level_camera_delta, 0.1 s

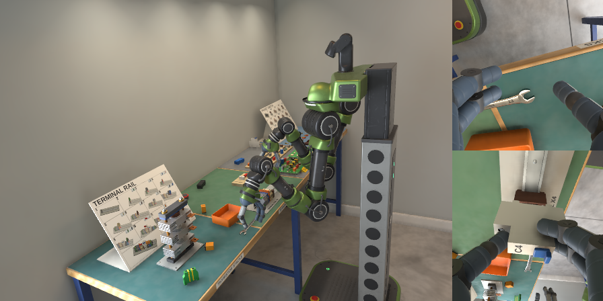R 155 628 1583, -17 94 -28, 94 7 -34, 33, tips 0 -26 145, 12 18 144, -12 30 147. L 36 697 1196, 0 100 0, -79 0 -62, 53, tips 0 35 146, 12 -34 147, -12 -35 146. Base. Camera 779, -3 31 95, 99 10 0

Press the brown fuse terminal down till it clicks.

R499511498500499500484t500509498i500500500m500484496 L500500500500500500499t500500500i500501500m500500500 B500500500
